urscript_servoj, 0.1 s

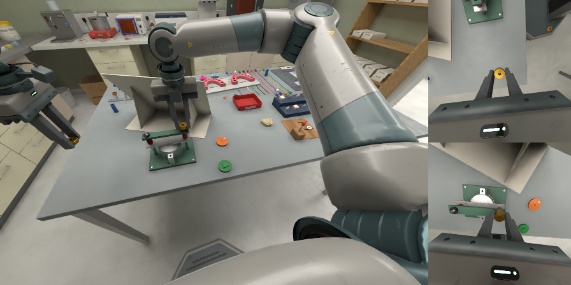R joints 109 22 -97 103 -73 86 -92, 553 -41 151, 0 0 -100, -15 -99 0, 30. L joints 127 49 -118 109 112 -85 137, 550 298 183, 0 0 -100, -100 10 0, 31. Torso joints 639. Camera 130 -24 503, 64 -21 -74, -31 -95 0
servoj([1.9020, 0.3793, -1.6939, 1.8007, -1.2697, 1.5043, -1.6014]) # right
rq_move(195) # right
servoj([2.2210, 0.8624, -2.0564, 1.9055, 1.9611, -1.4759, 2.3961]) # left
rq_move(193) # left
set_torso([0.639])

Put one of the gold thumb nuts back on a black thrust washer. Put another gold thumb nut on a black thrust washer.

servoj([1.9572, 0.3692, -1.7701, 1.8034, -1.2372, 1.4421, -0.9369]) # right
rq_move(214) # right
servoj([2.2204, 0.8620, -2.0563, 1.9039, 1.9613, -1.4760, 2.3949]) # left
rq_move(210) # left
